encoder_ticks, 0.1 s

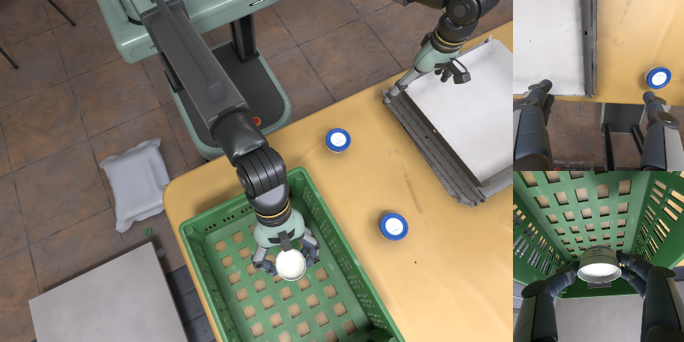R joints -3 100 271 -4 -70 -81, 853 -145 180, 50 -4 -87, 9 100 0, 50, tips 0 -33 146, 12 32 147, -12 34 146. L joints 13 103 189 0 -103 77, 629 306 168, 0 0 -100, 0 -100 0, 126, tips 0 75 145, 12 -74 147, -12 -74 147. Torso joints 508. Camera 892 -189 857, -33 10 -94, 44 90 -6
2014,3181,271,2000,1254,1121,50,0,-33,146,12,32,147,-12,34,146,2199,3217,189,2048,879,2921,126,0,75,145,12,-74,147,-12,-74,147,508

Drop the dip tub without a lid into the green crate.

2022,3122,265,2001,1315,1118,35,0,-28,145,12,30,147,-12,30,146,2199,3217,189,2048,879,2921,126,0,75,145,12,-74,147,-12,-74,147,508
